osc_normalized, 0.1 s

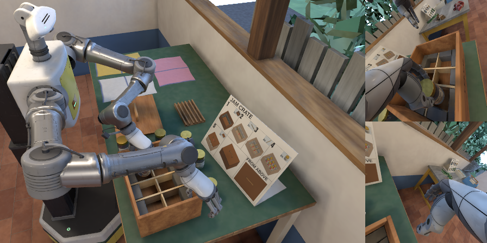R 576 -570 241, -1 0 -100, 69 -72 -1, 77, tips 11 5 134, 25 97 135, 6 97 135, -11 98 131. L 390 -296 153, 0 0 -100, -76 65 0, 50, tips 13 -17 134, 25 -81 135, 6 -85 135, -11 -78 131. Base. Camera 405 -1022 1046, 15 72 -68, 98 -19 2

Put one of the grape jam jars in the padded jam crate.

[0.000, 0.000, 0.000, 0.000, 0.000, 0.000, -0.47, 0.000, 0.000, 0.000, 0.000, 0.000, 0.000, 0.000, 0.000, 0.000, 0.000, 0.000, 0.000, -0.002, 0.001, -0.019, -0.001, -0.005, -0.007, 0.33, 0.000, 0.000, 0.000, 0.000, 0.000, 0.000, 0.000, 0.000, 0.000, 0.000, 0.000, 0.000, 0.000, 0.000, 0.000]
